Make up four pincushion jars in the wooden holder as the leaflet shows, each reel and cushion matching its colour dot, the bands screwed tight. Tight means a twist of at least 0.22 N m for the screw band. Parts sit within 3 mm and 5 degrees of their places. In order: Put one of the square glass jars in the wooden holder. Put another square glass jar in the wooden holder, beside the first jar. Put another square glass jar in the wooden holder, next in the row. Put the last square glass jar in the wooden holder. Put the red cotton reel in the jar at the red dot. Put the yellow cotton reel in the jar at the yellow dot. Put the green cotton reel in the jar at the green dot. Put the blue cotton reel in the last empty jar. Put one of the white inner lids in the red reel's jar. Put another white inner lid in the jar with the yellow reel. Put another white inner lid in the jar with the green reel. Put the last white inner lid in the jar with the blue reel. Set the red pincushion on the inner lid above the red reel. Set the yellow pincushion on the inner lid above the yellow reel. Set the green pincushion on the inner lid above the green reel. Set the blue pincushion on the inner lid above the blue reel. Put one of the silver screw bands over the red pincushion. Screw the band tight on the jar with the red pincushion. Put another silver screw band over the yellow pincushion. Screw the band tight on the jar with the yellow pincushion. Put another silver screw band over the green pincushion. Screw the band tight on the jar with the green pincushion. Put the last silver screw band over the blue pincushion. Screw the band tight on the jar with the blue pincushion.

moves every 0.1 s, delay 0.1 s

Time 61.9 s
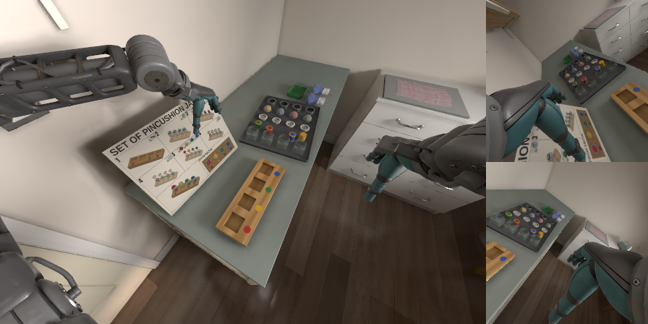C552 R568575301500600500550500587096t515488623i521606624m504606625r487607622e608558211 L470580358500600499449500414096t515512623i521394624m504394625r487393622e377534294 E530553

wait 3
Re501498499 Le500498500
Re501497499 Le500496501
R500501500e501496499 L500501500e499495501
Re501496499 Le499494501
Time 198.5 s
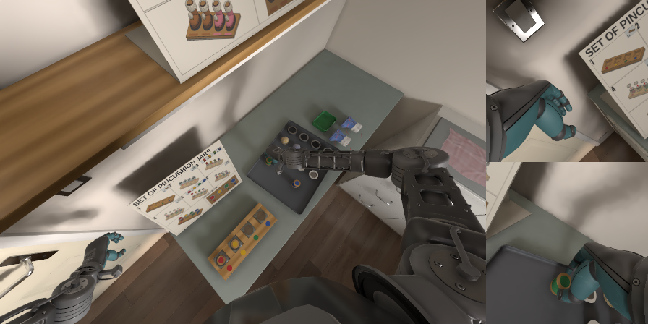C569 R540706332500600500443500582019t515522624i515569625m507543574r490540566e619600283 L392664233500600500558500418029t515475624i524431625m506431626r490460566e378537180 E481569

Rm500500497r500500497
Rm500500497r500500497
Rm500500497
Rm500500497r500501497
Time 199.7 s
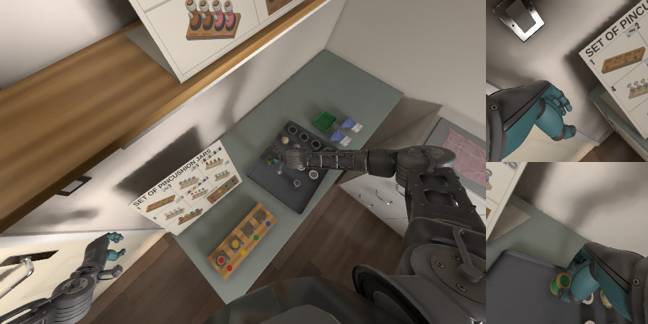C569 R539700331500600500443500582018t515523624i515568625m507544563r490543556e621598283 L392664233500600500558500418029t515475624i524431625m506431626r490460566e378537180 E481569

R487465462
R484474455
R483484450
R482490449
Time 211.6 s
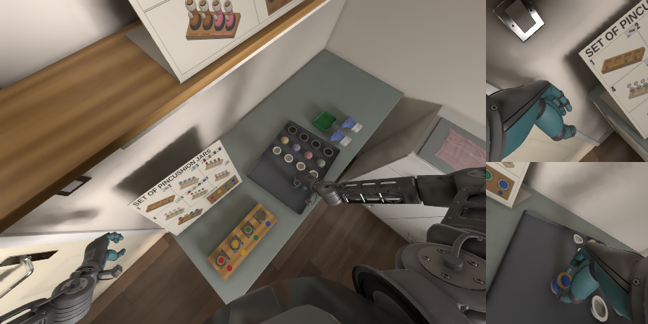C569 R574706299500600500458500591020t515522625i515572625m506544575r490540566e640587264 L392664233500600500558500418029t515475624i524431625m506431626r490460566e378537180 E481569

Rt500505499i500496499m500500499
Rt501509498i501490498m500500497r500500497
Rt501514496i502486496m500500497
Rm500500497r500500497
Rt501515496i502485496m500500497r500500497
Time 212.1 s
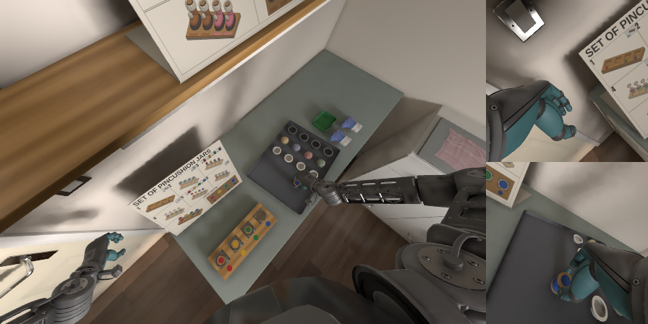C569 R574706299500600500458500591017t515525624i516570625m506544572r490541563e640587264 L392664233500600500558500418029t515475624i524431625m506431626r490460566e378537180 E481569

Rm500500497
Rm500500497r500500497
hold
Rm500500497r500501497
hold
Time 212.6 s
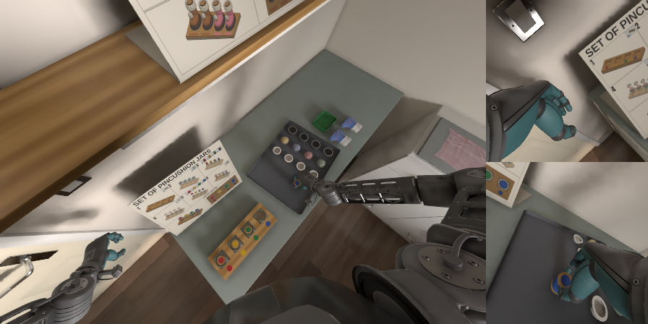C569 R574706299500600500458500591017t515525624i516569625m506544568r490541559e640587264 L392664233500600500558500418029t515475624i524431625m506431626r490460566e378537180 E481569

Rm500500497r500501498
hold
hold
R499488499m500501499r500501499
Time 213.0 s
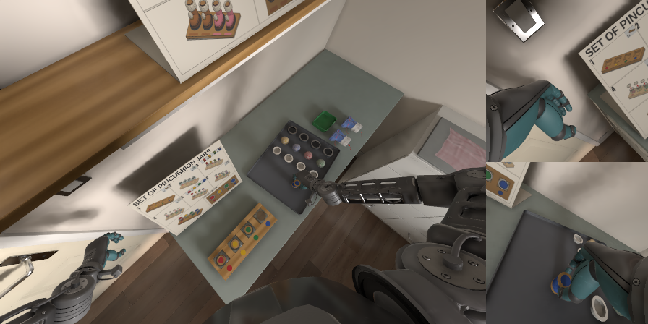C569 R574706299500600500458500591017t515525624i516569625m506544564r490542557e640587264 L392664233500600500558500418029t515475624i524431625m506431626r490460566e378537180 E481569

R497475497500499500500
R491465492500498500500
R482461486500497500500
R473465478500496500500
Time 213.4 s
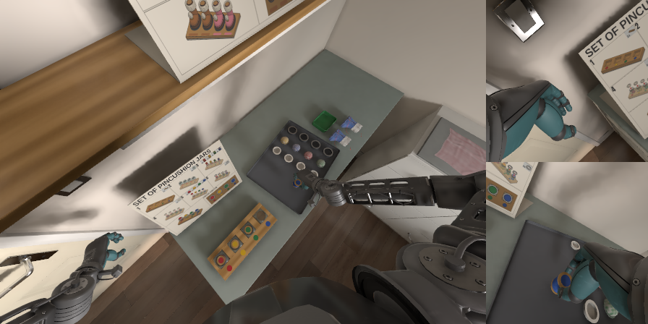C568 R571694297500600500456500590017t515525624i516569625m506545563r490543556e643581262 L392664233500600500558500418029t515475624i524431625m506431626r490460566e378537180 E481569

R466473473500496500500
R462482469500496500500e493510509
R460489467500496500500e487519515
R459495467500496500500
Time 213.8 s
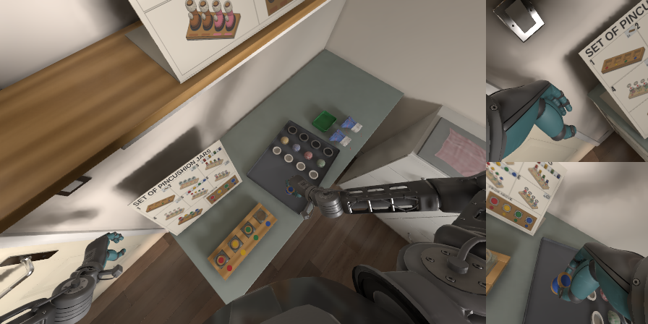C569 R556684285500600501451500587017t515525624i516569625m506545563r490543556e643580262 L392664233500600500558500418029t515475624i524431625m506431626r490460566e377537180 E481569

R458499466499496500500
R458500466500496500500
R459501467500497500500
R462503469500497500500e468538513
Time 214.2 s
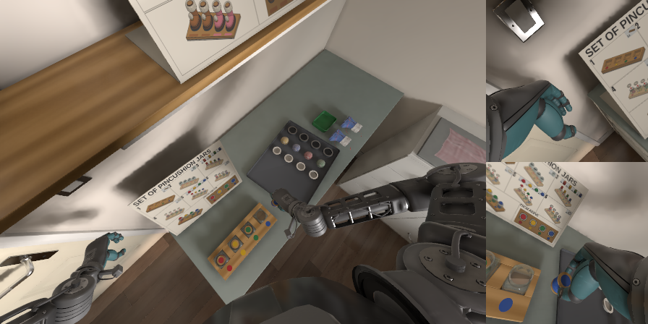C568 R538683270500600501446500584017t515525624i516569625m506545563r490543556e634594269 L392664233500600500558500418029t515475624i524431625m506431626r490460566e377537180 E481569

R466505473500497500500e468534511
R475506480500497500500
R485507486
R493504494
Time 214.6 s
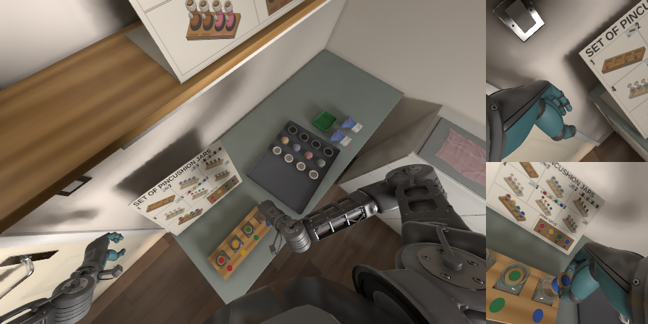C569 R525685260500600500443500582017t515525624i516569625m506545563r490543556e621609274 L392664233500600500558500418029t515475624i524431625m506431626r490460566e378537180 E481569

hold
hold
hold
Rt502515497i501486497
hold
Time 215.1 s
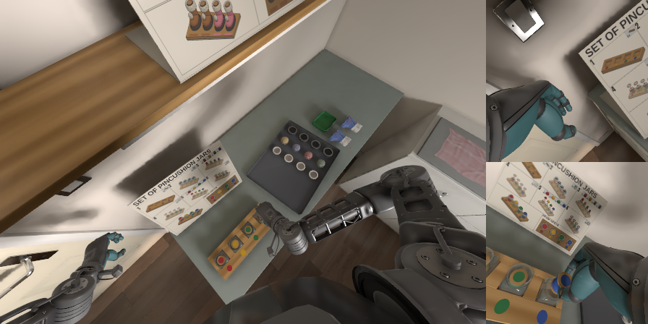C569 R524685259500600500443500582017t515525624i516569625m506545563r490543556e619611273 L392664233500600500558500418029t515475624i524431625m506431626r490460566e378537180 E481569

hold
hold
R501506500
R501512500
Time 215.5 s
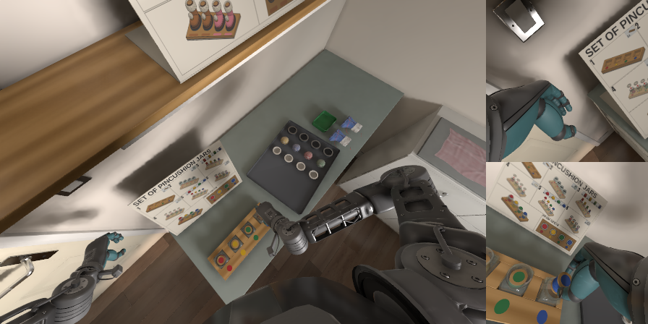C569 R524685259500600500443500582017t516525625i515570625m506545563r490543556e619611273 L392664233500600500558500418029t515475624i524431625m506431626r490460566e378537180 E481569

R500515499
R500514500
R500511500
R500507500
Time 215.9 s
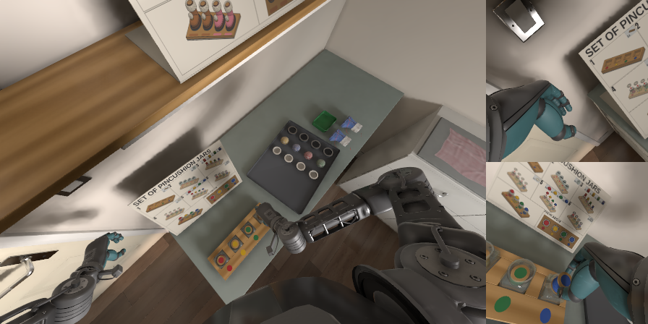C569 R524691259500600500443500582017t516525625i515570625m506545563r490543556e619613272 L392664233500600500558500418029t515475624i524431625m506431626r490460566e378537180 E481569

R500504500
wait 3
Rt501508498i501492498
Rt499500500i500499500
Rt500498500i500502500
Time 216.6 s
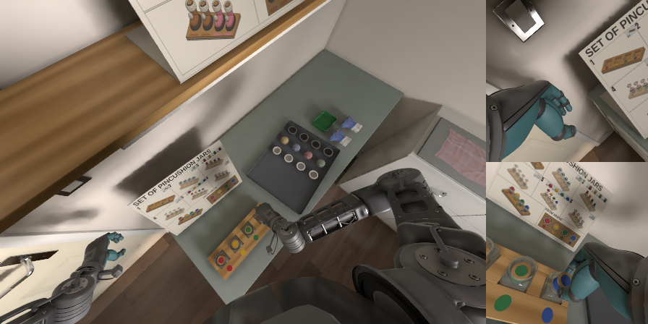C569 R524693259500600500443500582018t516524625i515570625m506545563r490543556e618614272 L392664233500600500558500418029t515475624i524431625m506431626r490460566e378537180 E481569

Rt500496500i500504500
Rt500489500i500510500m500499503r500499502
Rt500478500i500521500m500500506r500499505
Rt500475500i500529499m500499507r500499505
Rt500480499i500522498m500500506r500499506
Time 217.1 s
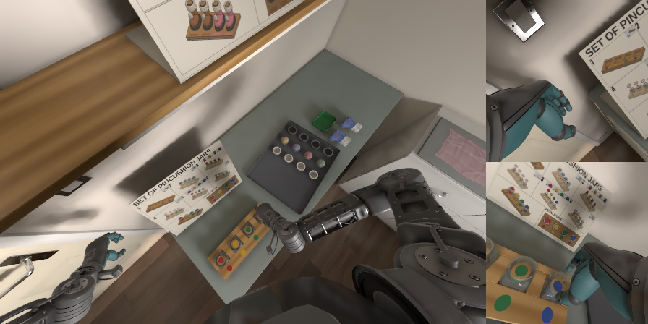C569 R524693259500600500443500582036t515512625i515583626m506544566r490542558e618614272 L392664233500600500558500418029t515475624i524431625m506431626r490460566e378537180 E481569

Rt500489499m500500505r500499505
Rt500492498i501503499m500500503r500499504
hold
Ri500503499m500500501
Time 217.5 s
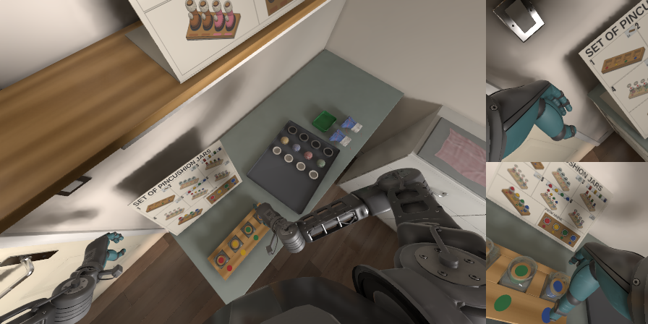C569 R524693259500600500443500582067t515491624i515603625m506544573r490540565e618614272 L392664233500600500558500418029t515475624i524431625m506431626r490460566e378537180 E481569

hold
hold
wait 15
R501499498t500504501i500498501
R502499496t500517502i500488502
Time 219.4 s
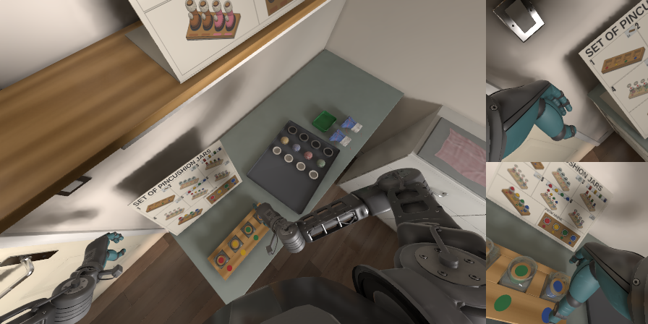C569 R524693259500600500443500582072t515488623i515605624m506544574r490540566e618614272 L392664233500600500558500418029t515475624i524431625m506431626r490460566e378537180 E481569

R503499496
R503499496t500513500i500487500
R503499496t500509499i500490499
R503499496t500511500i500490500e500498502
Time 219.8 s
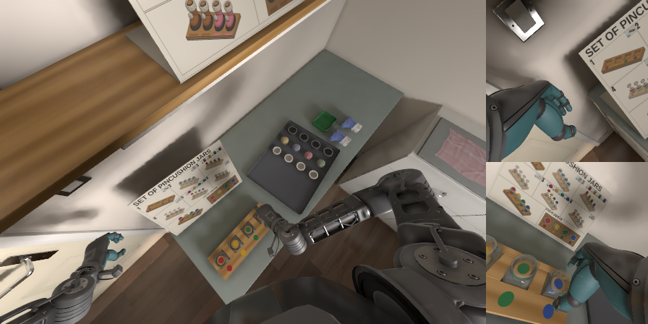C569 R525693257500600500443500582048t515505625i515592626m506544574r490540566e619614271 L392664233500600500558500418029t515475624i524431625m506431626r490460566e378537180 E481569

R503499496t500506500
R502499496t500504500i500495500
R503499495t500503500i500496500
R503499496t500501500i500498500
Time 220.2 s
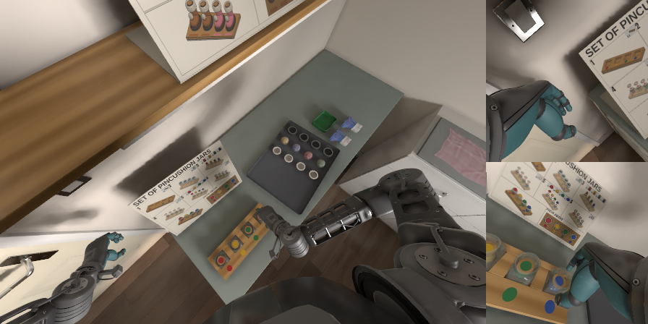C568 R526692255500600500443500582034t515514624i515581626m506544574r490540566e619613271 L392664233500600500558500418029t515475624i524431625m506431626r490460566e378537180 E481569

R503499497t500506499i500493499m500500498r500500499
R503499496t500501500i500497500m500499500r500500501
R503499495t500507499i501492499m500500499r500500499
R503499496t500498500i500502500m500500501r500500501
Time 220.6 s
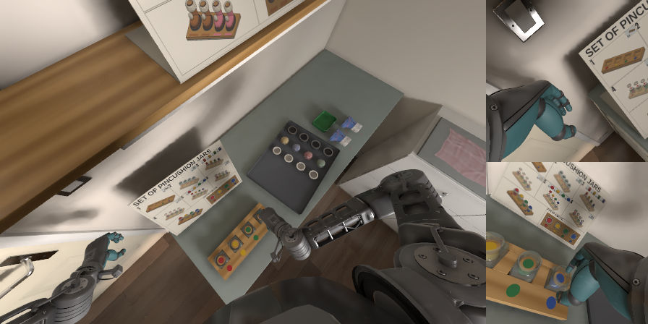C568 R527692254500600500443500582027t515518624i515575625m506543573r490540565e620613271 L392664233500600500558500418029t515475624i524431625m506431626r490460566e378537180 E481569

R503499496
R502499496
hold
hold
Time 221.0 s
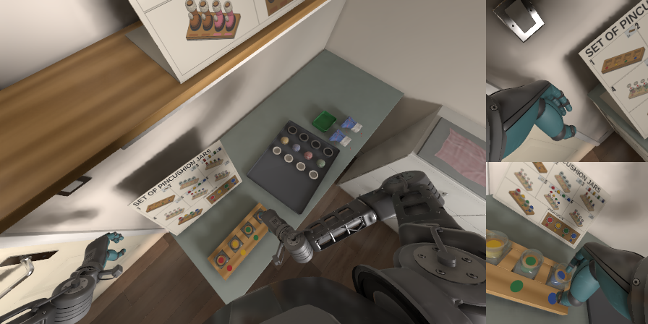C568 R529691252500600500443500582029t515517624i515577625m506543574r490540566e621613270 L392664233500600500558500418029t515475624i524431625m506431626r490460566e377537180 E481569

R500500500
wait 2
R500505501
R499510502
R499513501
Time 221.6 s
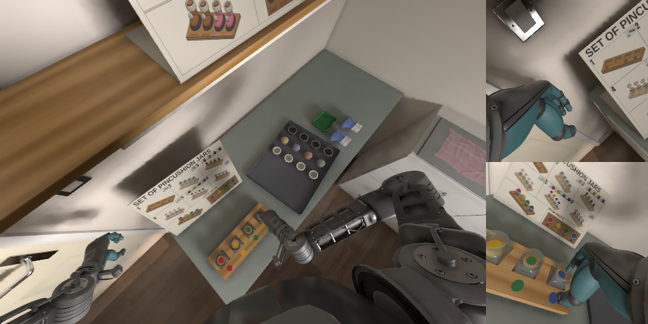C569 R529692252500600500443500582029t515516624i515577625m506543574r490540566e621613270 L392664233500600500558500418029t515475624i524431625m506431626r490460566e378537180 E481569

R500513501
R500511500
R500507500
R500503500
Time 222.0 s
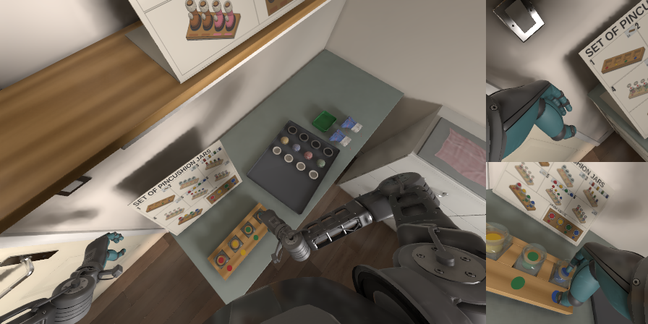C569 R528697252500600500443500582029t515516624i515577625m506543574r490540566e620615269 L392664233500600500558500418029t515475624i524431625m506431626r490460566e377537180 E481569

R500501500
hold
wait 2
R500501500
R500502500
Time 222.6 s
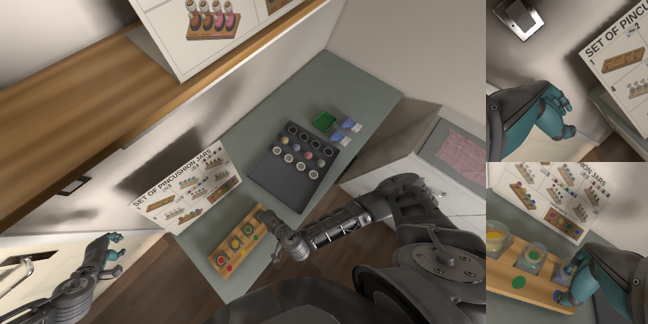C569 R528698252500600500443500582029t515516624i515577625m506543574r490540566e620615269 L392664233500600500558500418029t515475624i524431625m506431626r490460566e378537180 E481569

R500502500
R501503500i500501500
R500503501
Ri500502501
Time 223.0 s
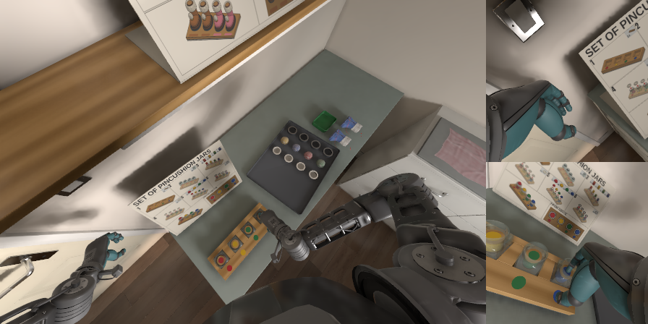C568 R528699252500600501443499582029t515516624i515577625m506543574r490540566e619616269 L392664233500600500558500418029t515475624i524431625m506431626r490460566e377537180 E481569

R500502501
hold
R500503501i500503501
hold
Ri500504500
Ri500505500
hold
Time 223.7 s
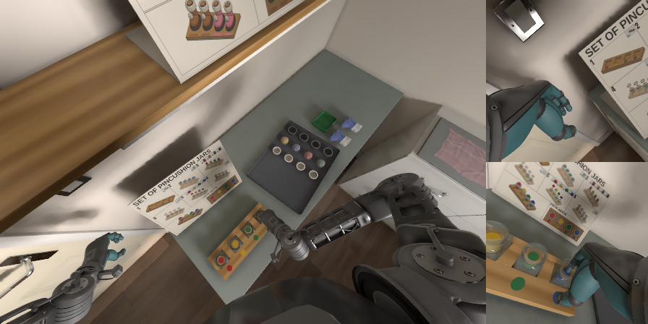C568 R528699253499600501443499582029t515516624i515576625m506543574r490540566e619616269 L392664233500600500558500418029t515475624i524431625m506431626r490460566e377537180 E481569

Ri500506500
hold
Ri499506501
R500502501499500499500
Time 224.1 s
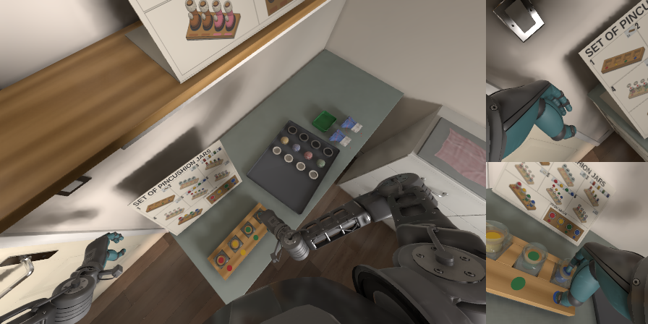C569 R528699253499600501443499582029t515516624i515577625m506543574r490540566e619616269 L392664233500600500558500418029t515475624i524431625m506431626r490460566e377537180 E481569

R500502502498500499500
R500503503
R500503503
hold
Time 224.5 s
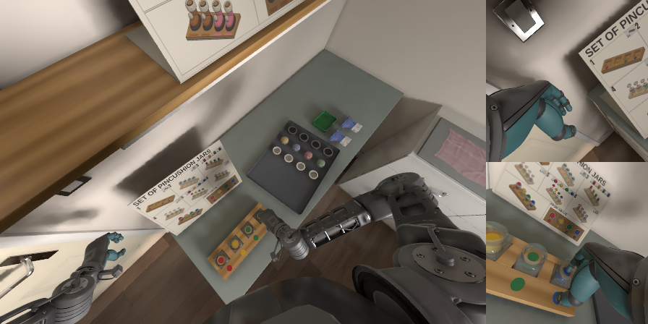C569 R528698253500600500443500582030t515516624i515578626m506543574r490540566e619615269 L392664233500600500558500418029t515475624i524431625m506431626r490460566e377537180 E481569

hold
R501502501i500505500
hold
hold
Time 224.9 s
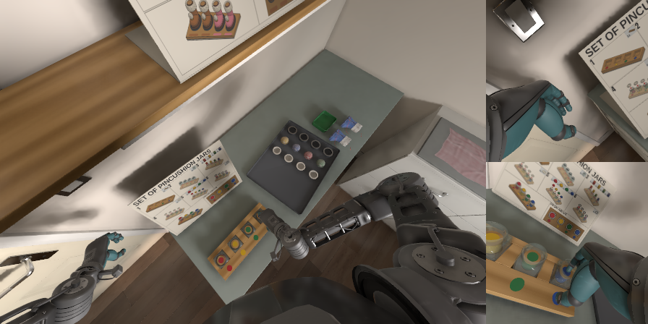C569 R528698253500600500443500582031t515516624i515580626m506543574r490540566e620615269 L392664233500600500558500418029t515475624i524431625m506431626r490460566e377537180 E481569

Ri500502500
Ri500501500
R500501500
R500493500500500499500i499500500
R500484501i500499500
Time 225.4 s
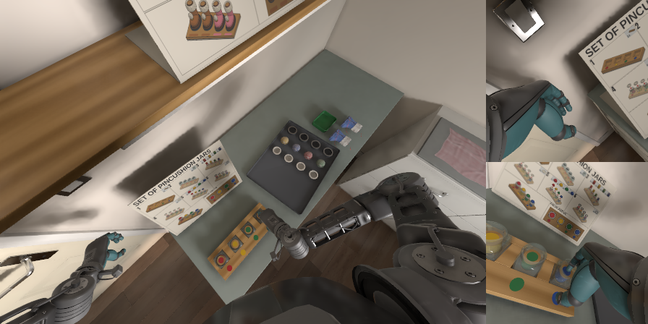C568 R528698253500600499443500582031t515516624i515580626m506543574r490540566e620615269 L392664233500600500558500418029t515475624i524431625m506431626r490460566e377537180 E481569

R497483504i500498500
R495488506i501498500
R496494504i500498500
hold
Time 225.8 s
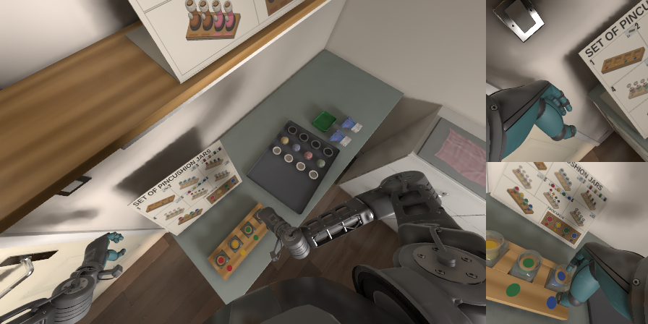C568 R527692255501600499443501582030t515516624i515579626m506543574r490540566e620613270 L392664233500600500558500418029t515475624i524431625m506431626r490460566e377537180 E481569

hold
hold
hold
R500492500
R500484500501500501500
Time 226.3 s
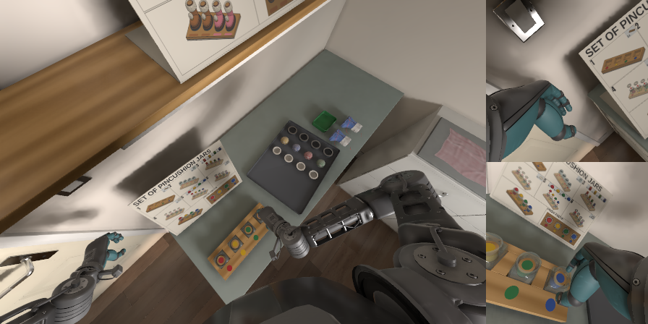C568 R527692255501600499443501582030t515516624i515578626m506543574r490540566e620613270 L392664233500600500558500418029t515475624i524431625m506431626r490460566e378537180 E481569

R500482500
R500485499
R499492500e499497504
hold
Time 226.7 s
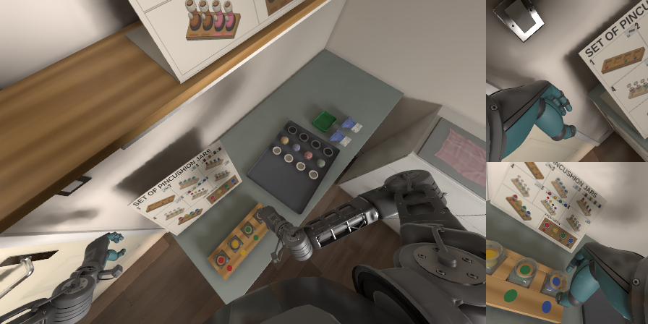C569 R526685255500600500443500582030t515516624i515578626m506543574r490540566e622611270 L392664233500600500558500418029t515475624i524431625m506431626r490460566e377537180 E481569

hold
hold
hold
Rt500497501i501504501m500500504
Rt500489502i503512501m499502520
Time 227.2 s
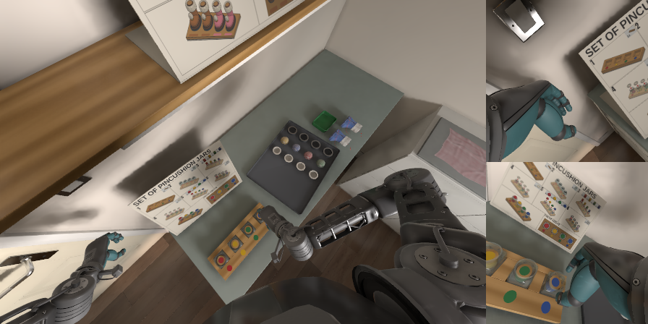C569 R526685255500600500443500582030t515516624i515578626m506543574r490540566e622611271 L392664233500600500558500418029t515475624i524431625m506431626r490460566e377537180 E481569

Rt500483501i504522500m499523542
Rt500481499i506521498m500555544
Rt500483497i506511498m501552527
Ri504505499m501533507
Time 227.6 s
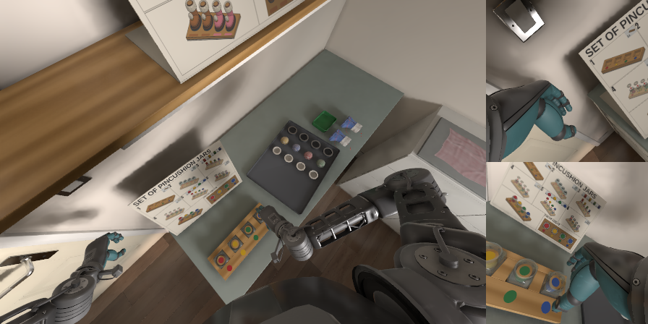C569 R526685255500600500443500582070t515499625i519601626m505567618r490540566e622611271 L392664233500600500558500418029t515475624i524431625m506431626r490460566e377537180 E481569

Rm501517500
hold
hold
Ri501503499
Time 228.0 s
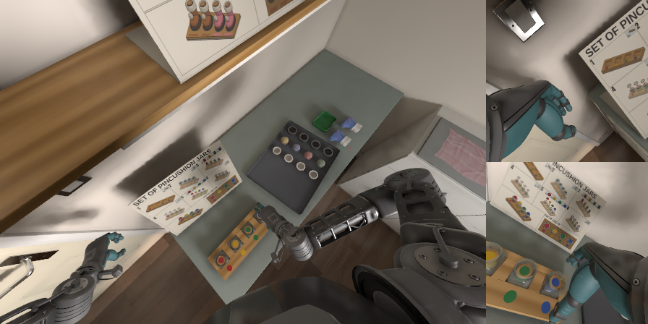C569 R526685255500600500443500582096t515488623i523603625m506605626r490540566e622611271 L392664233500600500558500418029t515475624i524431625m506431626r490460566e377537180 E481569

hold
hold
hold
hold
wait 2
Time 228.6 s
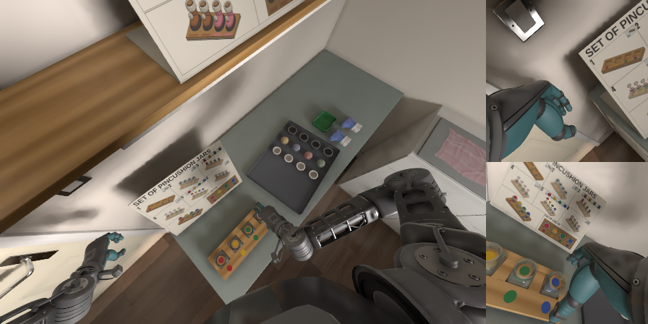C569 R526685255500600500443500582096t515488623i524606624m507607626r490540566e622611271 L392664233500600500558500418029t515475624i524431625m506431626r490460566e377537180 E481569

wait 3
R507499509t500510502i500494501m500494500
R516499519t500518502i500488501m500488500
R525500530t500516501i500489500
R529500536t500511500i500493499m500489500
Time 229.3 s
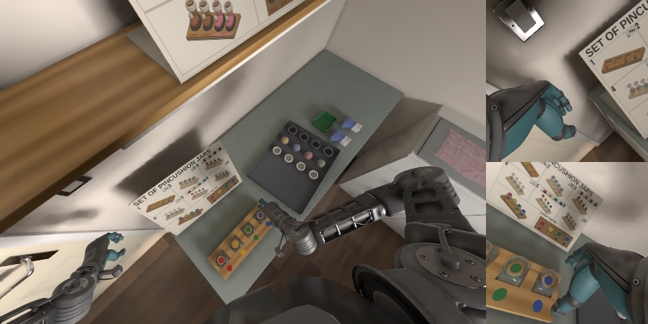C569 R531685260500600500443500582080t515501625i524595627m506598626r490540566e625607271 L392664233500600500558500418029t515475624i524431625m506431626r490460566e377537180 E481569

R532499540500501500500i500491499m500489499
R533499540500502500500t500505500i500499500m500499500
R533500540500504500500t500510500i500497500m500499500r500500498
R533500541500506500500t500501500m500499500r500500499
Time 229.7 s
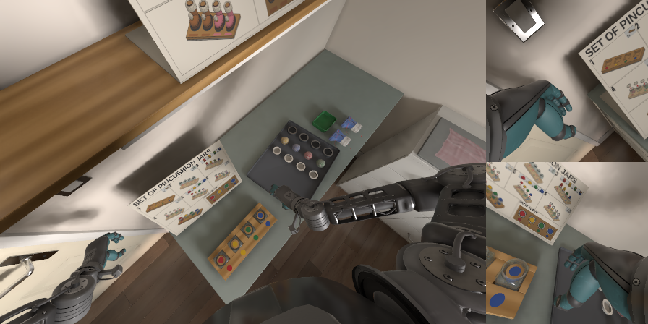C568 R545684277500600500444500583064t515510625i524589625m506590625r490540566e636591268 L392664233500600500558500418029t515475624i524431625m506431626r490460566e377537180 E481569

R533499541500507500500t500504500i500495500m500494500r500500499
R533499541500508500500t500497500i500499500m500499500r500500501
R533500540500508500500t500497500i500498500m500497500
R533501540500507500500t500496500
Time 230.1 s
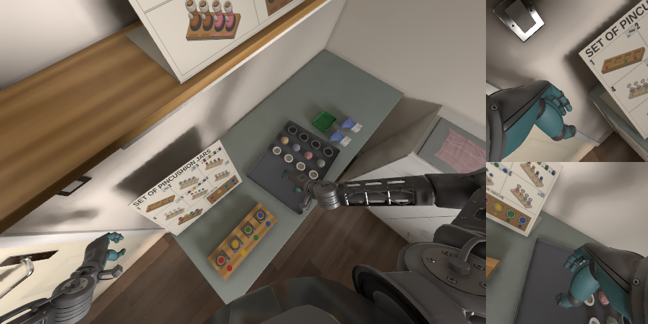C568 R559684295500600500454500589058t515513625i524585625m506586625r490540565e642581263 L392664233500600500558500418029t515475624i524431625m506431626r490460566e377537180 E481569

R533503541500507500500m500498500
R532506541501507500500
R531512539501507500500
R530517536500507500500
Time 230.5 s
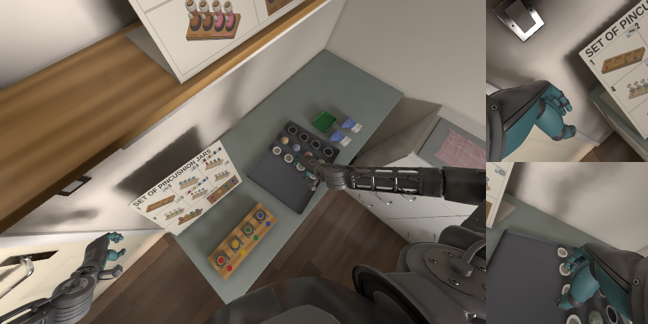C568 R574687313500600500463500593060t515510625i524584625m506584625r490540566e644577261 L392664233500600500558500418029t515475624i524431625m506431626r490460566e377537180 E481569

R524525529500507500500
R518529522501506500500e489516514
R509527512501504500500
R504520506500503500500
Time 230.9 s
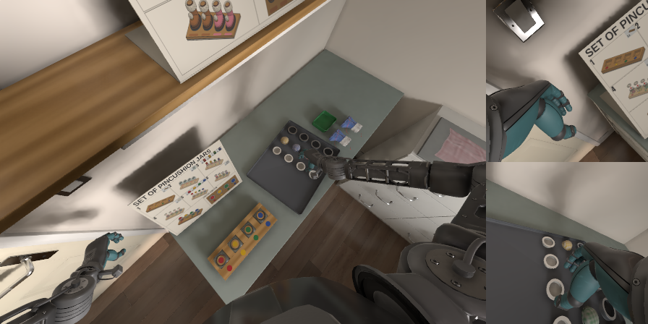C569 R583698324500600500472500596060t515510625i524584625m506584625r490540566e641581265 L392664233500600500558500418029t515475624i524431625m506431626r490460566e378537180 E481569

R502512500
hold
hold
hold
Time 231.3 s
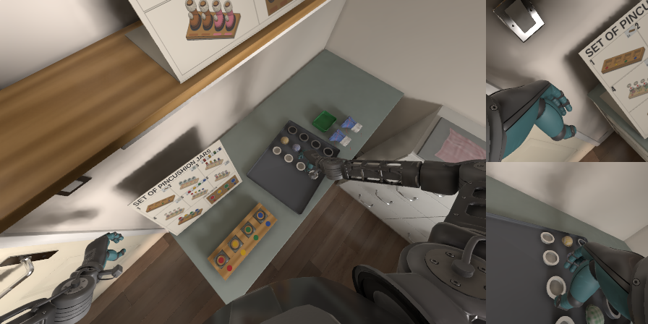C569 R584702325500600500474500597060t515510625i524584625m506584625r490540566e639584267 L392664233500600500558500418029t515475624i524431625m506431626r490460566e378537180 E481569

hold
R500507500
R500514500
R499518500
R499517500
